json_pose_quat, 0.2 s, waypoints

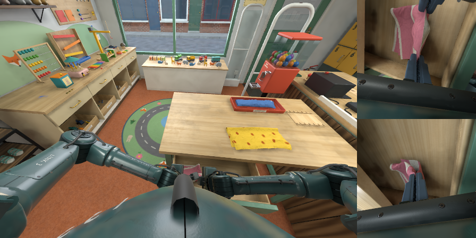R 327 -100 757, 40 17 -90, -92 6 -39, 2. L 331 -4 753, 35 -24 -90, -92 7 -38, 3. Base. Head 2 44. Camera 111 3 1367, 72 3 -69, 4 -100 0
{"right": {"position": [0.327, -0.100, 0.757], "rotation": [0.207, -0.682, 0.697, -0.079], "gripper": 0.002}, "left": {"position": [0.331, -0.004, 0.753], "rotation": [0.056, -0.647, 0.731, -0.211], "gripper": 0.003}, "base": [0.000, 0.000, 0.000], "head": [0.036, 0.767]}

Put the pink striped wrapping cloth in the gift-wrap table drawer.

{"right": {"position": [0.320, -0.100, 0.748], "rotation": [0.194, -0.682, 0.702, -0.061], "gripper": 0.001}, "left": {"position": [0.324, -0.003, 0.744], "rotation": [0.044, -0.650, 0.733, -0.195], "gripper": 0.002}, "head": [0.035, 0.768]}
